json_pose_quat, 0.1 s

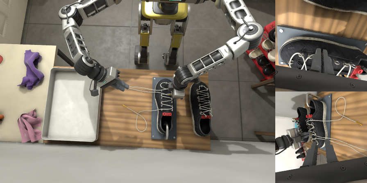R 526 -206 1073, 24 71 -66, 24 -71 -66, 20. L 527 48 947, 23 0 -97, 97 0 23, 3. Base. Camera 687 -129 1866, -18 -2 -98, -5 100 -1
{"right": {"position": [0.526, -0.206, 1.073], "rotation": [0.377, -0.910, -0.066, -0.161], "gripper": 0.020}, "left": {"position": [0.527, 0.048, 0.947], "rotation": [0.083, 0.701, 0.704, 0.082], "gripper": 0.003}, "base": [0.000, 0.000, 0.000]}

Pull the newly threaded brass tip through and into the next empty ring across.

{"right": {"position": [0.527, -0.206, 1.073]}, "left": {"position": [0.527, 0.047, 0.946], "rotation": [0.082, 0.701, 0.704, 0.082], "gripper": 0.000}}
